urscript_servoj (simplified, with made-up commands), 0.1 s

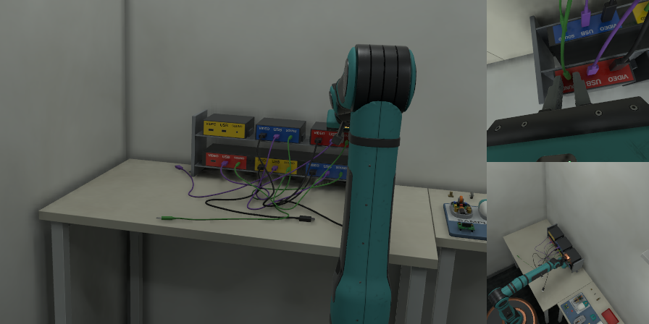R joints -8 -3 110 -14 26 19, 775 79 174, 75 0 -66, 0 100 0, 19. Camera -1082 0 565, 95 20 -25, 21 -98 4
servoj([-0.1441, -0.0582, 1.9145, -0.2505, 0.4519, 0.3246])
rq_move(212)

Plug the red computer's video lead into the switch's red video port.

servoj([-0.1547, -0.1479, 1.9818, -0.2744, 0.4341, 0.3444])
